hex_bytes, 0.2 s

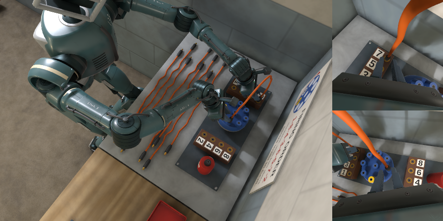R 267 992 447, 57 82 -8, -14 0 -99, 22. L 419 1044 570, 57 81 -13, -23 0 -97, 22. Base. Camera 1139, 3 90 42, 100 -3 0

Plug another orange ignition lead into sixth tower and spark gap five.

79C7FF661800800800CBC7997FC65D800800800CC0800800800
